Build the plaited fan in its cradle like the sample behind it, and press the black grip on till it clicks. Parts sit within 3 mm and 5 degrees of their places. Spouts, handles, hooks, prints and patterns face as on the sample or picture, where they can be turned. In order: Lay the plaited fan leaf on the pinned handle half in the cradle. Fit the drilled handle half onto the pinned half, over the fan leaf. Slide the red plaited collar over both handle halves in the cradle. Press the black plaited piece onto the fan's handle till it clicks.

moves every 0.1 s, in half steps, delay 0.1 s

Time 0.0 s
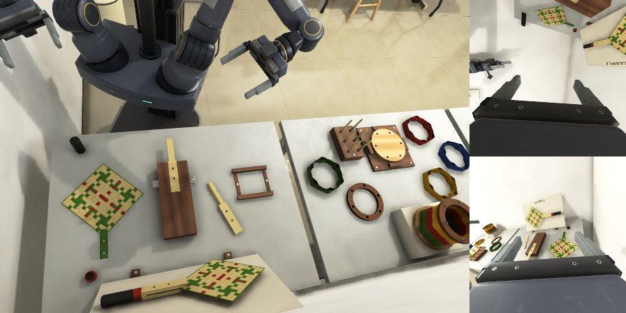C563 R403652382550519415414525455110e386615503 L524646377419531450553502415110e527612468

hold
B500501505
B502503516
R500500500 L500500500 B503507533
B505511548
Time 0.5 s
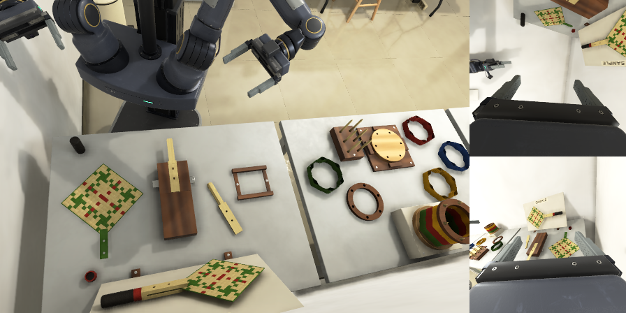C563 R408652379554519418416525451110e386615500 L528646380421531447557502418110e527612470

L502500499 B506514561
B507515570
B506515573
B506515572
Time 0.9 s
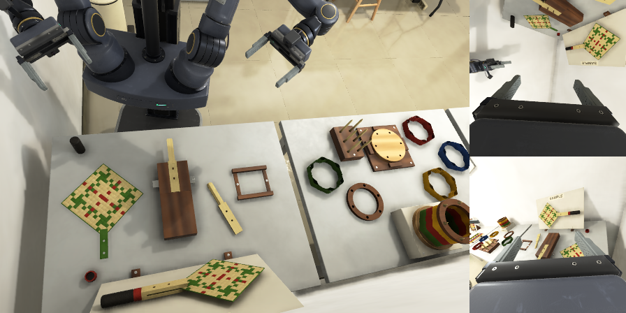C563 R427653369566519427425525438110e385615487 L546646389431531435569502428110e530612478

B506515568
B506513560
B504510545
B503507531
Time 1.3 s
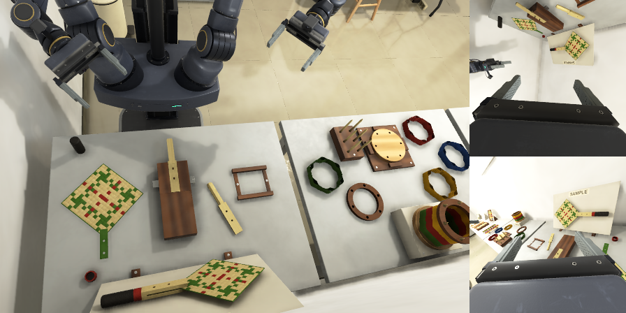C563 R450653362578519441438525426110e387615470 L563646404444531423581502442110e531612488

hold
hold
hold
hold
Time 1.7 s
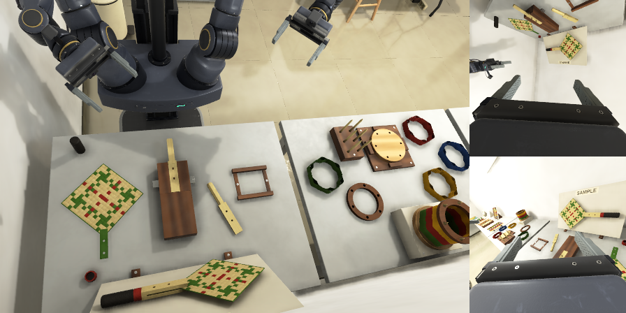C563 R454653362580519444441525423110e388615466 L566646407447531421583502445110e531612491

hold
R500504496497498504460
R500508491496496509460
R498516483493494515460
R496524472488492525460
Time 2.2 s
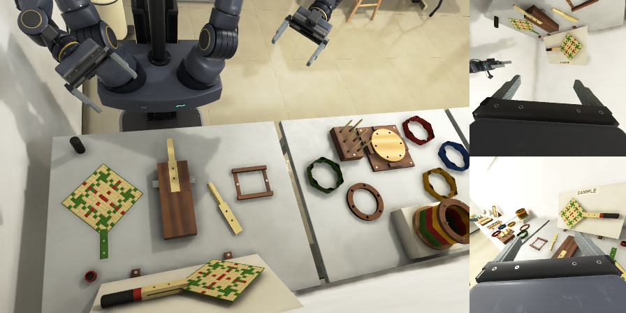C563 R454653361581520444441522422106e388614464 L566646407447531421583502445110e531612491

R495534462484488534460
R495542453479484541471
R494552444473480551500
R493558438470478558500
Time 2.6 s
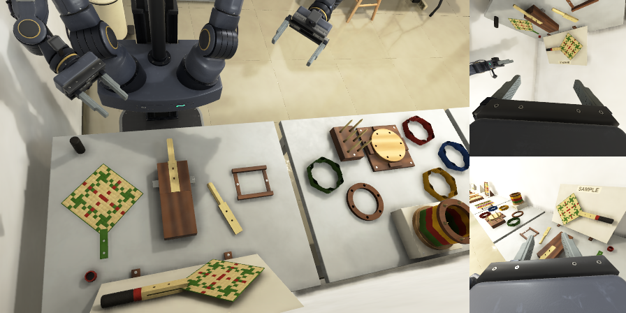C563 R453661352579534449447496415048e389609449 L566646407447531421583502445110e531612491

R491560434470472562500
R490560432472468561500
R490562432474464557500
R490562432476460556500
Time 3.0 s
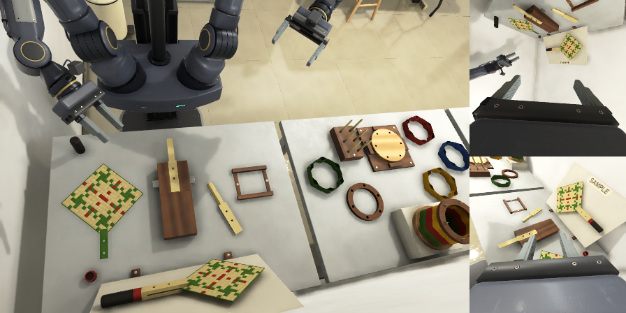C563 R452672340570554454470463412048e390607435 L566646407447531421583502445110e531612491

R490560435478458555500
R490558435480456554500
R489560433481452554500
R489560433483448553500
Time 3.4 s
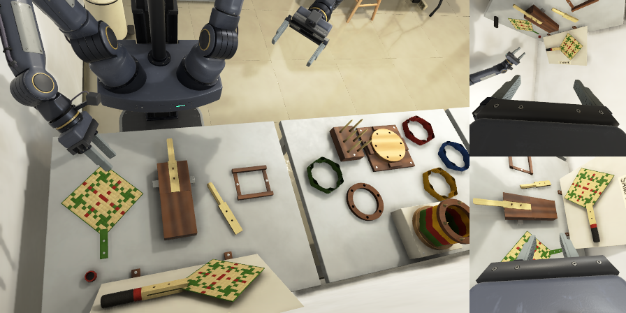C563 R450686325556575464521446419048e395609409 L566646407447531421583502445110e531612491

R488560436488446550500
R488558436491444546500
R487558434493442545500
R487558434494440544500
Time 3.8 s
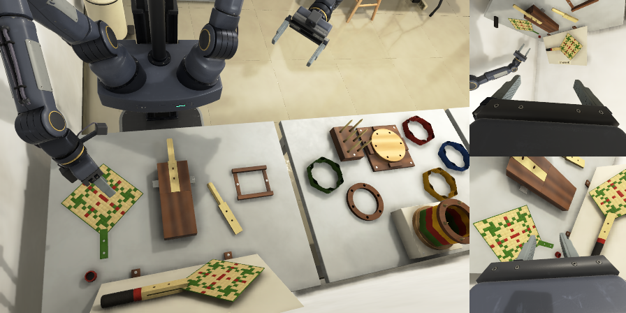C563 R448699311539589477567455441048e402616390 L566646407447531421583502445110e531612491

R488556436498438542500
R488556436502436538500
R487552439505438534500
R487548443507442530500
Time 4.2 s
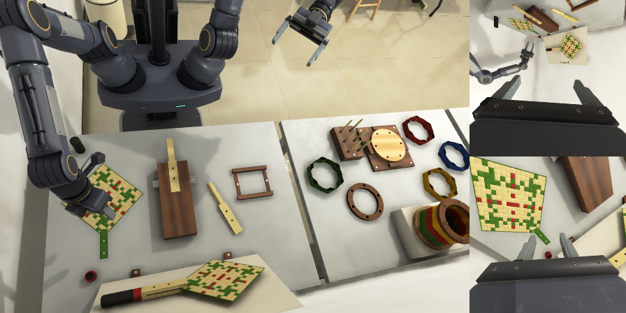C563 R446709299522597489593476474048e409625375 L566646407447531421583502445110e531612491

R490544448506448528500
R492538456505456522500
R492536468504468516500
R494536481501480511500
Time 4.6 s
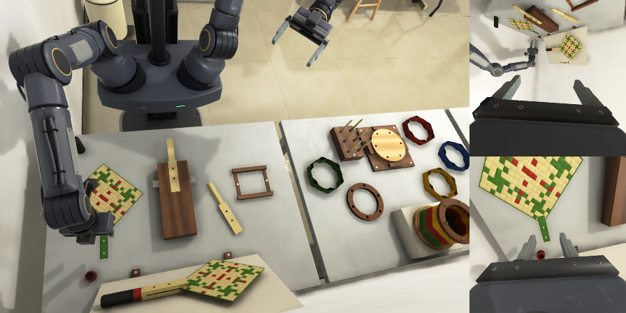C563 R444719288504600499599496512048e419643360 L566646407447531421583502445110e531612491

R495534491501490506500
R499524498
R498514501
hold
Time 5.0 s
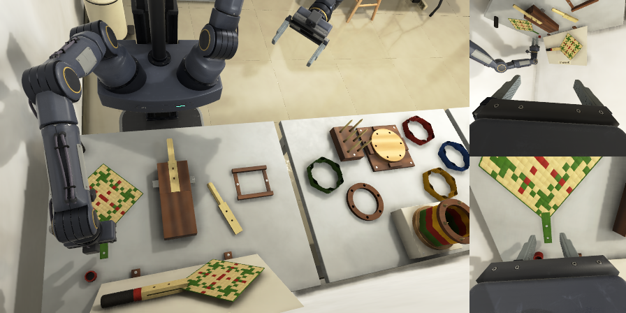C563 R443726286500600501598500519048e421647358 L566646407447531421583502445110e531612491

hold
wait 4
R499496503
hold
hold
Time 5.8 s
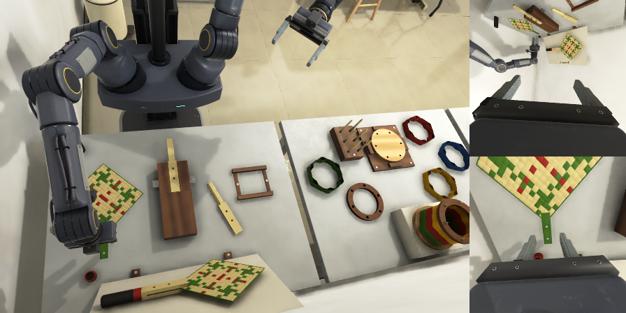C563 R443726286500600501598500519048e421647358 L566646407447531421583502445110e531612491

hold
R497512504
R497526504
R495542503
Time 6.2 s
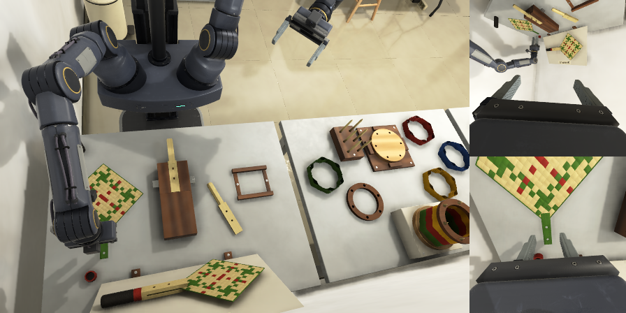C563 R443727286500600501598500519048e421647358 L566646407447531421583502445110e531612491

R495550503
R496544505
R499532503
R500512500497502499500
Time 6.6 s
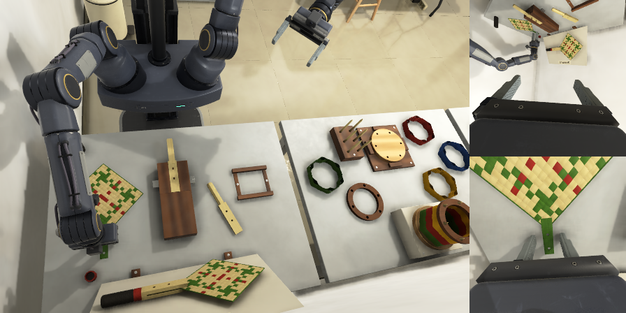C563 R443737286500600501598500519048e421650356 L566646407447531421583502445110e531612491

hold
R498502501500500500500
R499502503500500500460
R499502503500500500460
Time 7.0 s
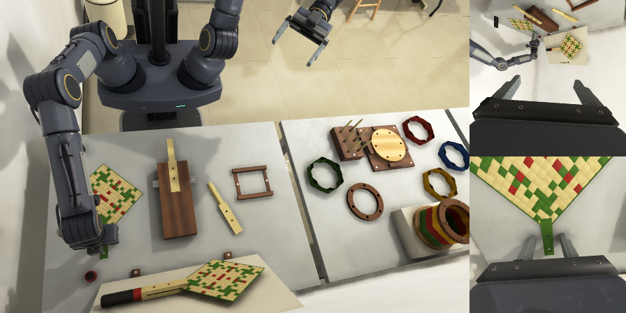C563 R443737286500600500598500518048e421650356 L566646407447531421583502445110e531612491

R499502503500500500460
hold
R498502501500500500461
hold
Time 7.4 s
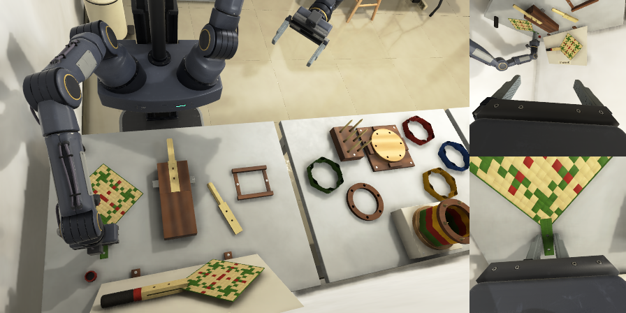C563 R443737286500600500598500518021e421650356 L566646407447531421583502445110e531612491

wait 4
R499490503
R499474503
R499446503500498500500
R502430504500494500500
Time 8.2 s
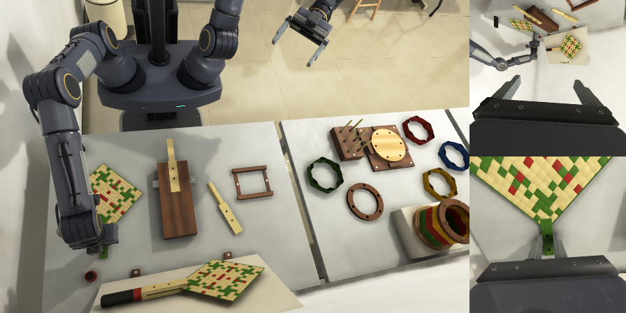C563 R442734286500600500598500518020e420648357 L566646407447531421583502445110e531612491

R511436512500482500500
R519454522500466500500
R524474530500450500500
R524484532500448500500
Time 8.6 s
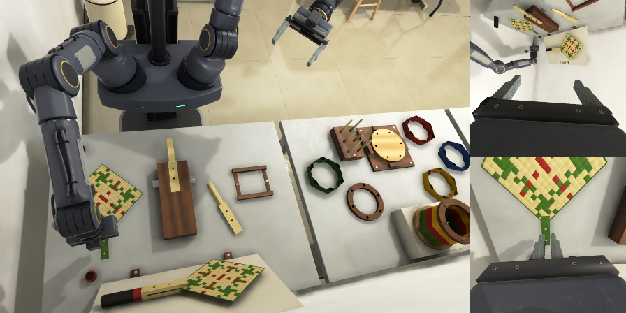C563 R445724288500600500595500530003e420643360 L566646407447531421583502445110e531612491

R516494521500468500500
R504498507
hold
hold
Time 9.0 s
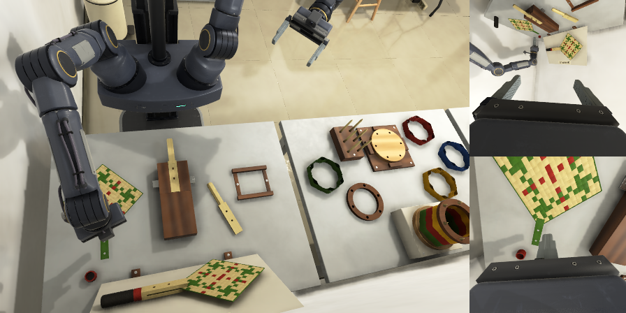C563 R448722292500600500586500552000e420640362 L566646407447531421583502445110e531612491

R497498499500504500540
R496498497500508500540
R493496492500514500540
R488494486500522500540
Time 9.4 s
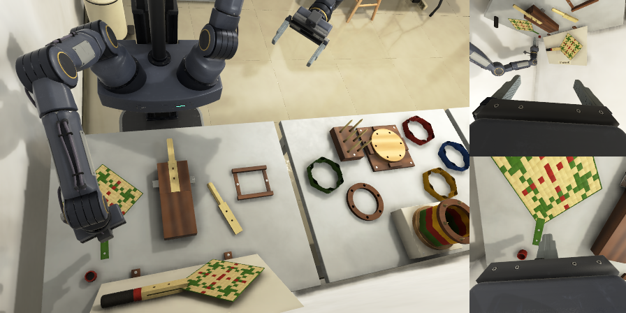C563 R448722292500600500587500549000e420640362 L566646407447531421583502445110e531612491

R485494481500528500540
R485498481500530500530
R491510487500522500500
R492520493499514498500
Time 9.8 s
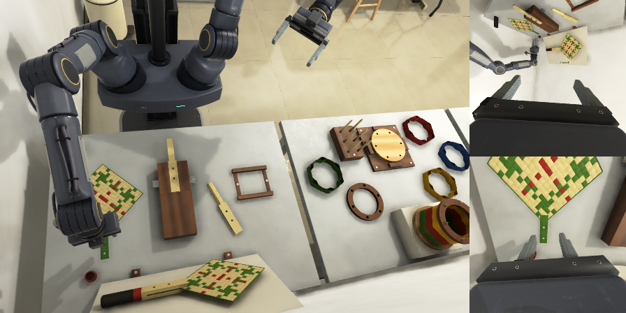C563 R445722288500600500595500530047e421644360 L566646407447531421583502445110e531612491

R496526497
R498520501
R501510502
R498502501
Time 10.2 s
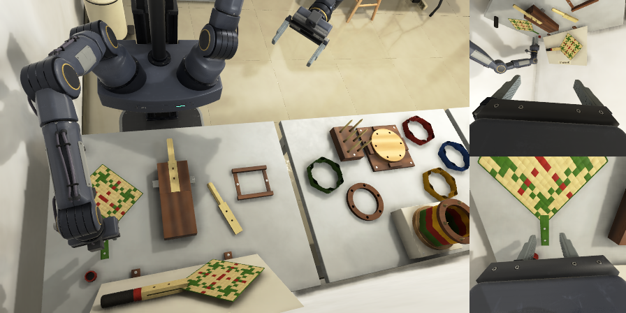C563 R445726287500600500596500527047e421645359 L566646407447531421583502445110e531612491

hold
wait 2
R496508500500504500500
R495520498500506500500
R491538496500510500500
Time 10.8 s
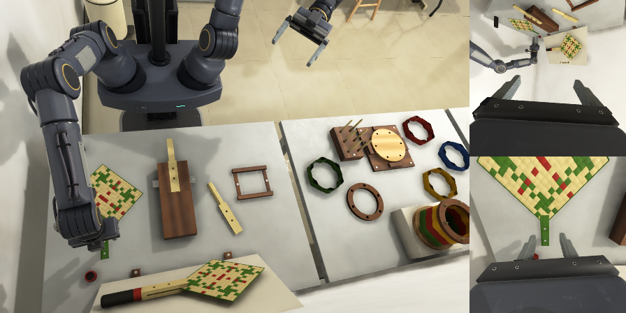C563 R444727287500600500597500526047e421646358 L566646407447531421583502445110e531612491

R490550494500512500500
R491546496500510500500
R497532499
R500514500
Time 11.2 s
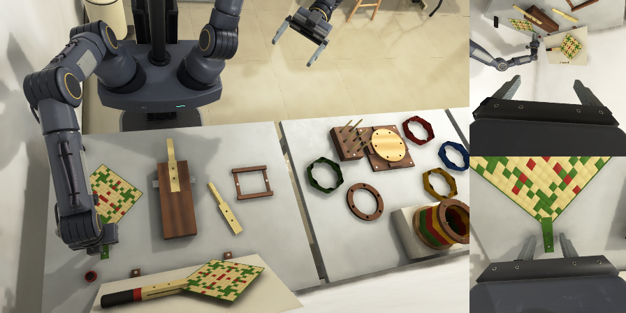C563 R443736286500600500598500519047e421651356 L566646407447531421583502445110e531612491

hold
hold
R498502501500500500460
R498502501500500500460
R498502501500500500460
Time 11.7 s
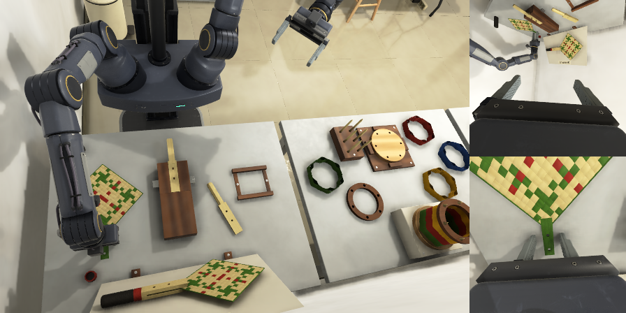C563 R443737286500600500598500519047e421651356 L566646407447531421583502445110e531612491

R499502503500500500460
R499502503500500500471
hold
hold
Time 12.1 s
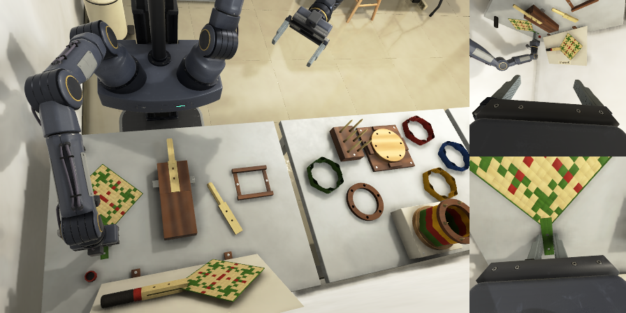C563 R443737286500600500598500519020e421651356 L566646407447531421583502445110e531612491

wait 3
R498494501
R498486501
R499474503
R499466503
R499466503
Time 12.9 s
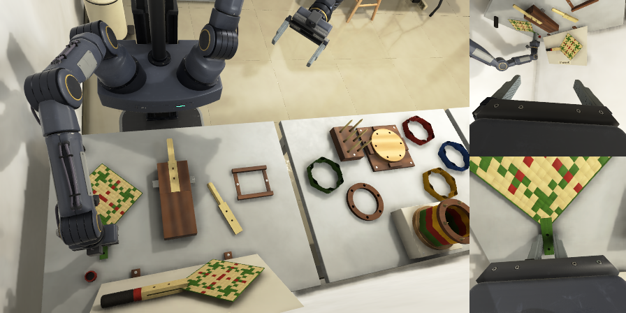C563 R443734286500600500598500519020e421649357 L566646407447531421583502445110e531612491

R498472501
R499484503
hold
hold
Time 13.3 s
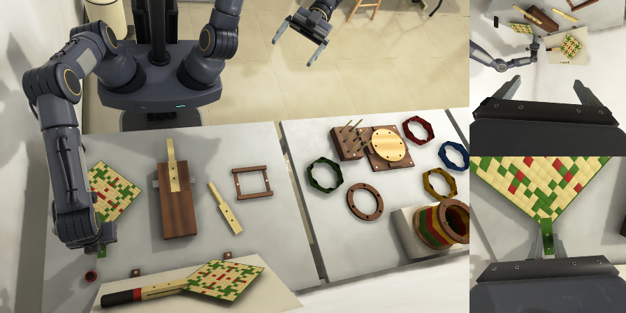C563 R443730286500600500598500519020e421648357 L566646407447531421583502445110e531612491

hold
R498486501
R499472503500498500500
R504462507500488500500
R510464515500478500500
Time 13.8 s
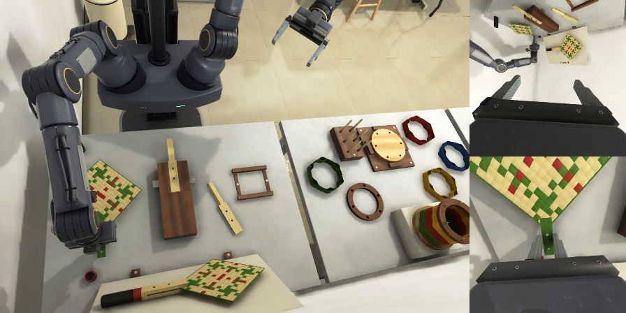C563 R443726286500600500598500520020e421646358 L566646407447531421583502445110e531612491

R520474523500462500500
R527482533500450500500
R530490538500442500500
R530490538500438500500
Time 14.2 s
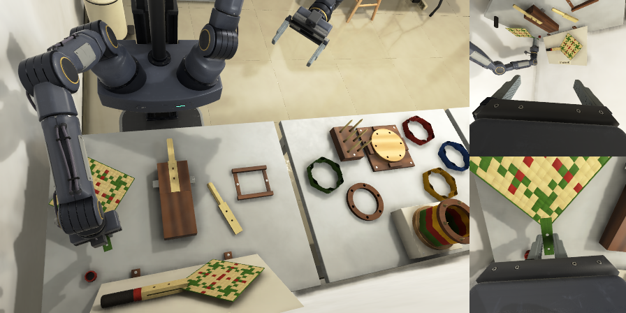C563 R447722290500600500590500543020e421642361 L566646407447531421583502445110e531612491

R530490538500438500500
R533490539502438499500
R531490540500438500500
R531492540500438500500
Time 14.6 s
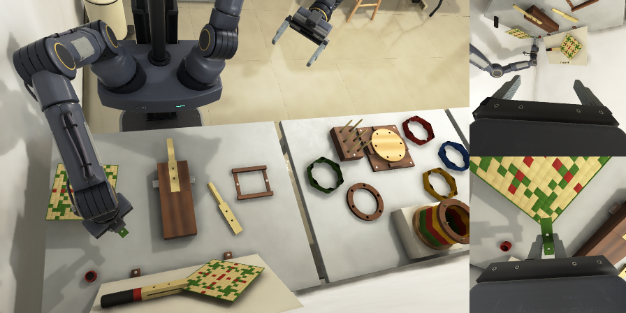C563 R453720298500600500563500577020e419637364 L566646407447531421583502445110e531612491

R531492540500438500500
R530492538502438499500
R532492537500436500500
R530492538500436500500
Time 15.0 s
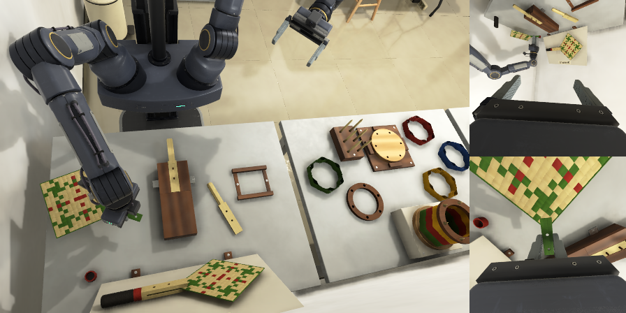C563 R460719305500600500524500597020e418633367 L566646407447531421583502445110e531612491

R531494540500438500500
R531494540500438500500
R533494539500438500500
R533496539500436500500
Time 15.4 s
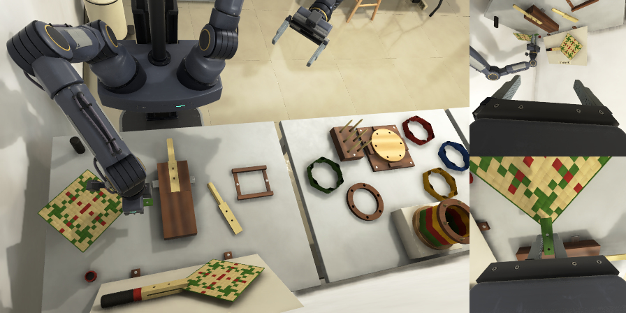C563 R467718314500600500474500596020e418631369 L566646407447531421583502445110e531612491

R530496538500438500500
R531496540500436500500
R531496540500438500500e496502497
R530498538500438500500
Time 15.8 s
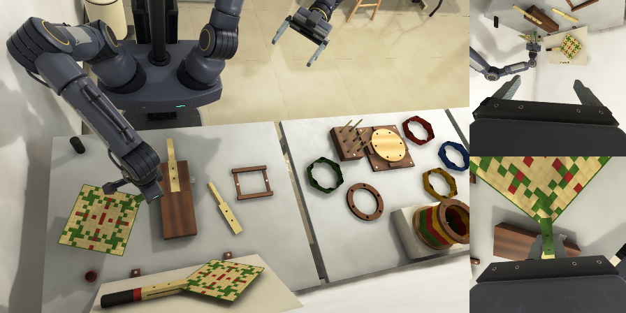C563 R473717321500600500438500579020e418630369 L566646407447531421583502445110e531612491

R529500537500438500500
R531500540500438500500
R533498539500440500500
R530498538500438500500
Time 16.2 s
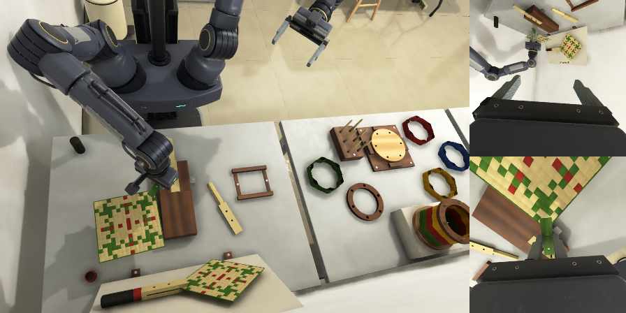C563 R480717328500600500410500544020e418631369 L566646407447531421583502445110e531612491

R530500538500440500500
R527500537500442500500
R524502532500450500500
R519504526500458500500
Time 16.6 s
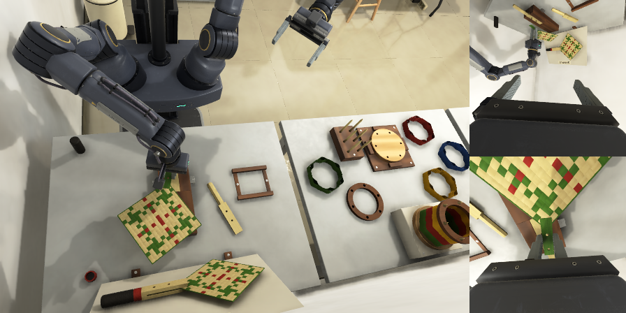C563 R486717336500600500400500503020e420632368 L566646407447531421583502445110e531612491

R511516517500474500500
R505526509499488498500
R500528504
R498522501
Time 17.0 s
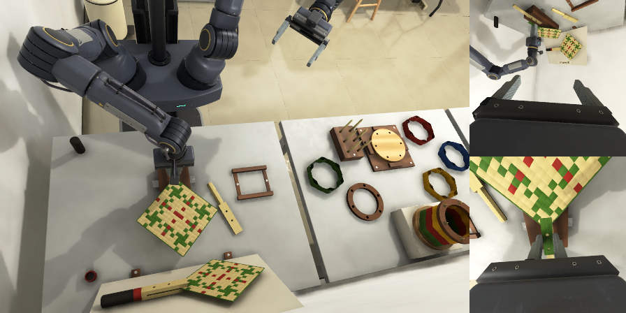C563 R489721340500600500402500481020e422634366 L566646407447531421583502445110e531612491

R498510501500500500500
hold
hold
hold
hold
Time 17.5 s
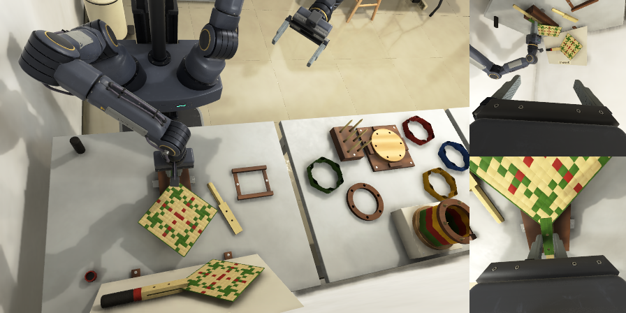C563 R489723340500600500402500481020e422634366 L566646407447531421583502445110e531612491

R499500498
R500504496
R498510496
R497514499
R498516501
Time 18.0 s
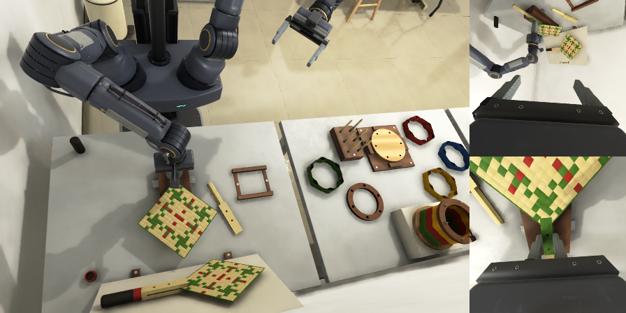C563 R489725339500600500402500481020e422635365 L566646407447531421583502445110e531612491

R498514501
R499508503
hold
hold
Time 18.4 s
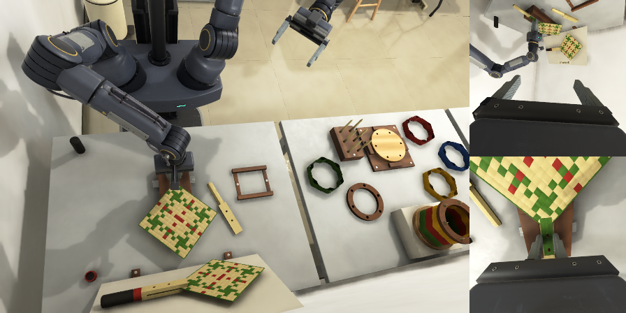C563 R490728339500600500402500481020e423636364 L566646407447531421583502445110e531612491

hold
R498498501502500499515 L496502497500500496460
L494508489497502490460
L490516478495502482460
L488526466495504473460
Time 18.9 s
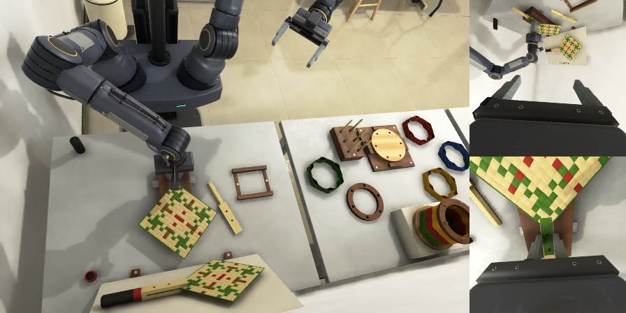C563 R490728339500600501402500481035e423637364 L566647405448532421583498444096e531612491

L484536450493504463465
L480544438491506455500
L478552426488506445500
L476558419487508439500
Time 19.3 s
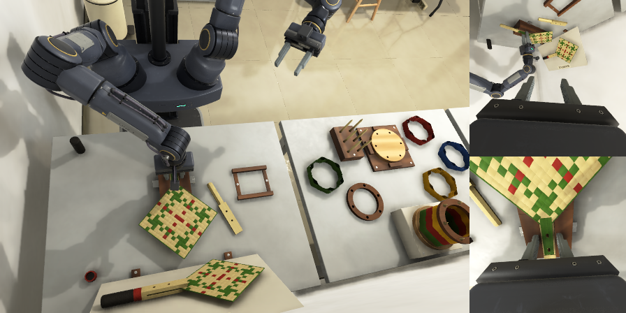C563 R490728339500600501402500481035e423637364 L563654396454540421578477442054e532612491

L475562413488510436500
R498496501 L475564413490512437500
R498486501 L475562413495514437500
R498472501498500501518 L475564413497516436500
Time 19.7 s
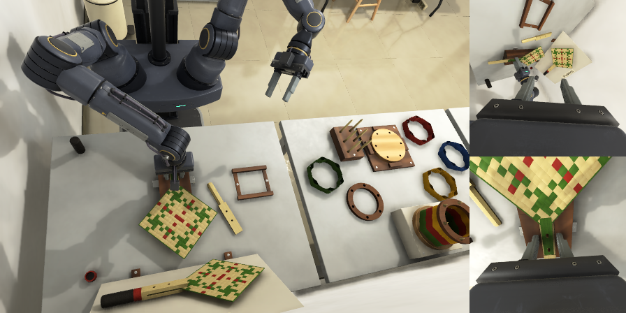C563 R489727339500600501402500481035e423636364 L559667378468551420556442441054e537611487

R494450497497500499500 L477562412498516435500
R488434486495500498500 L477562412500518434500
R468448458485502497500 L474562411503520435500
R449478432476502497500 L476562415506522440500
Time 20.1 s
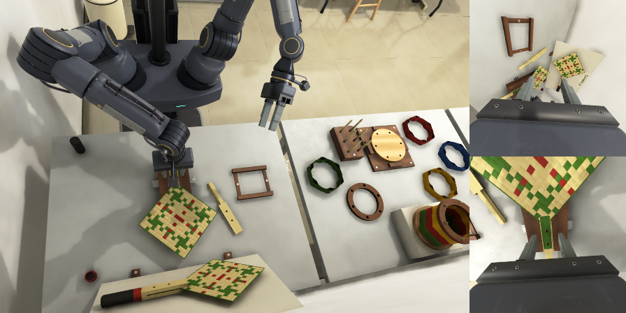C563 R488717337501600497402500481054e419631368 L554682358486563423511424436054e545607467

R440500423471502497500 L480556422507520446500
R444504426471502497500 L481550428509520450500
R445504430473502497500 L481546433509520454500
R440504419470504496500 L479552425512522448500
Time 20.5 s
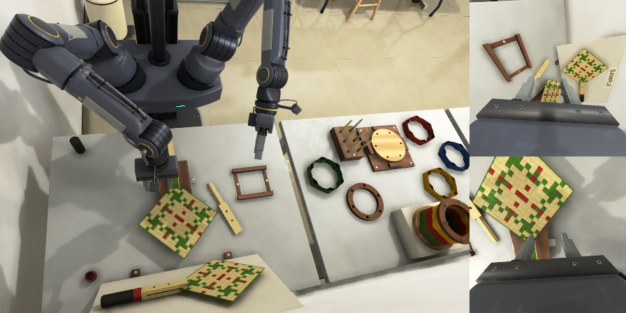C563 R477717321503598478402499483053e412629371 L550693342500570428474431433054e545606444

R432504409466504496500 L478556418514524442500
R428506407463504495500e466502505 L475556413517528440500
R429502409465502494500 L479558416522528445500
R432502409465502494500 L481558419524528448500
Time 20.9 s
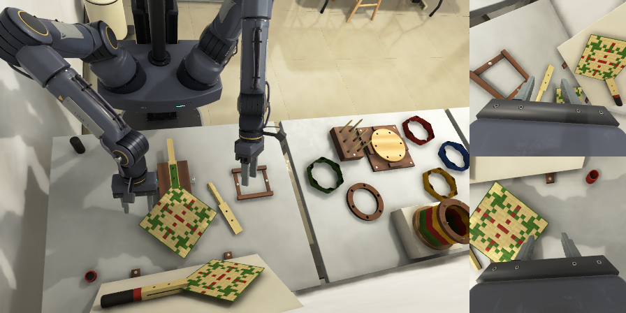C563 R465718305504591459401498486053e407629372 L546703327514574434443452434054e529607423

R432502409465502494500 L481556424523526451500
R433502411465502494500 L482548434522524456500
R433502411465502494500 L486542449517518465500
R438500416466502496500 L492540465513512477500
